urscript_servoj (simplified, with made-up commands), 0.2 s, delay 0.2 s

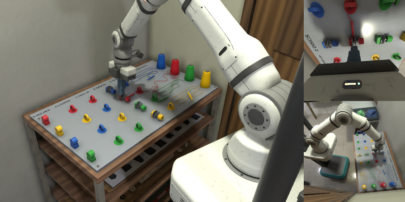R joints -7 49 90 7 42 76, 652 91 48, -2 8 -100, -96 -26 0, 0. Torso joints 500. Base. Camera -237 520 649, 70 -46 -55, -53 -85 2
servoj([-0.1209, 0.8545, 1.5635, 0.1239, 0.7347, 1.3313])
rq_move(255)
set_torso([0.500])
set_base([0.000, 0.000, 0.0000])

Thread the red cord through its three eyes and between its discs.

servoj([-0.0646, 0.8857, 1.5368, 0.0159, 0.7167, 1.3540])
rq_move(216)
set_base([0.000, 0.000, -0.0001])
